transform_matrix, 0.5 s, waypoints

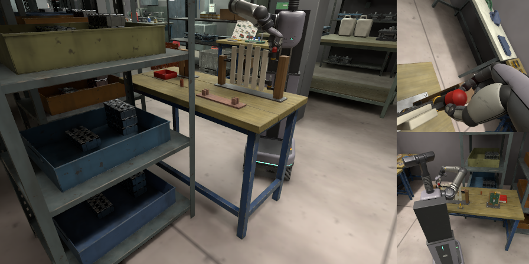R 477 -61 1071, 0 -1 -100, -9 100 -1, 11, tips 13 23 104, 12 56 105, 6 37 53, -8 36 47. Base. Camera 1908 -3 1273, -84 -29 -46, -33 94 1
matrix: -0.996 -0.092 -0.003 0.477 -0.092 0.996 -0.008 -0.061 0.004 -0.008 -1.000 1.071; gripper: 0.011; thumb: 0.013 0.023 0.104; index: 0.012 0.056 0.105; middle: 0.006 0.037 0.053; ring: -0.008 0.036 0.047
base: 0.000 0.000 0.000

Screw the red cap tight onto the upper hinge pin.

matrix: -0.783 0.623 -0.002 0.476 0.623 0.783 0.002 -0.060 0.003 0.001 -1.000 1.072; gripper: 0.000; thumb: 0.013 0.036 0.101; index: 0.015 0.041 0.101; middle: 0.006 0.037 0.054; ring: -0.008 0.035 0.047
